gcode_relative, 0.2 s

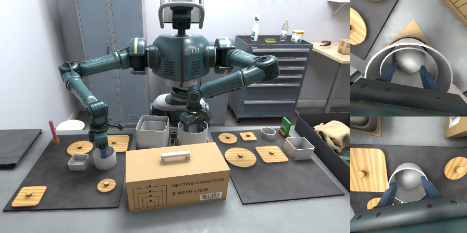R 439 -341 58, 0 0 -100, 97 25 0, 64. L 321 40 66, 0 0 -100, 50 -87 0, 60. Base. Camera 1257 -84 696, -87 4 -49, 4 100 0

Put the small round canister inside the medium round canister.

T1 G91 G1 X0.0 Y0.0 Z0.0 A0.0 B0.0 C0.0 S65.9
T2 G91 G1 X0.0 Y0.0 Z0.0 A0.0 B0.0 C0.0 S53.3
